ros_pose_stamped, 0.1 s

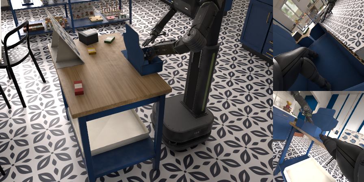R 196 -246 759, 25 51 -82, 78 39 48, 23, tips 47 87 63, 22 120 81, 3 126 89, -15 122 82, -33 101 74. L 375 32 792, 3 -3 -100, -15 99 -3, 81, tips 12 11 103, 18 -89 104, 3 -90 105, -11 -90 102, -24 -88 86. Base. Camera 1031 1338 1651, -33 -74 -59, -91 41 0
right_pose: {position: {x: 0.1963, y: -0.2462, z: 0.7593}, orientation: {x: -0.466, y: -0.833, z: -0.299, w: 0.015}}
right_gripper: {position: 0.0233}
right_thumb: {thumb_x: 0.0468, thumb_y: 0.0871, thumb_z: 0.0626}
right_index: {index_x: 0.0224, index_y: 0.1202, index_z: 0.0814}
right_middle: {middle_x: 0.0035, middle_y: 0.1260, middle_z: 0.0894}
right_ring: {ring_x: -0.0146, ring_y: 0.1217, ring_z: 0.0821}
right_little: {little_x: -0.0328, little_y: 0.1012, little_z: 0.0743}
left_pose: {position: {x: 0.3754, y: 0.0320, z: 0.7924}, orientation: {x: -0.075, y: 0.997, z: -0.015, w: 0.013}}
left_gripper: {position: 0.0806}
left_thumb: {thumb_x: 0.0117, thumb_y: 0.0107, thumb_z: 0.1030}
left_index: {index_x: 0.0176, index_y: -0.0891, index_z: 0.1042}
left_middle: {middle_x: 0.0030, middle_y: -0.0902, middle_z: 0.1050}
left_ring: {ring_x: -0.0108, ring_y: -0.0901, ring_z: 0.1025}
left_little: {little_x: -0.0238, little_y: -0.0879, little_z: 0.0857}
base: {forward: 0.0000, left: 0.0000, turn_left: 0.000}

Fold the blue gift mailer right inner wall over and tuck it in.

right_pose: {position: {x: 0.1977, y: -0.2529, z: 0.7321}, orientation: {x: -0.476, y: -0.823, z: -0.297, w: -0.087}}
right_gripper: {position: 0.0231}
right_thumb: {thumb_x: 0.0467, thumb_y: 0.0872, thumb_z: 0.0626}
right_index: {index_x: 0.0224, index_y: 0.1197, index_z: 0.0817}
right_middle: {middle_x: 0.0035, middle_y: 0.1285, middle_z: 0.0859}
right_ring: {ring_x: -0.0147, ring_y: 0.1218, ring_z: 0.0820}
right_little: {little_x: -0.0333, little_y: 0.1030, little_z: 0.0714}
left_pose: {position: {x: 0.3754, y: 0.0337, z: 0.7853}, orientation: {x: -0.079, y: 0.997, z: -0.009, w: 0.010}}
left_gripper: {position: 0.0728}
left_thumb: {thumb_x: 0.0172, thumb_y: 0.0037, thumb_z: 0.1051}
left_index: {index_x: 0.0175, index_y: -0.0894, index_z: 0.1043}
left_middle: {middle_x: 0.0020, middle_y: -0.0812, middle_z: 0.1070}
left_ring: {ring_x: -0.0107, ring_y: -0.0901, ring_z: 0.1025}
left_little: {little_x: -0.0236, little_y: -0.0877, little_z: 0.0861}
base: {forward: 0.0000, left: 0.0002, turn_left: 0.000}
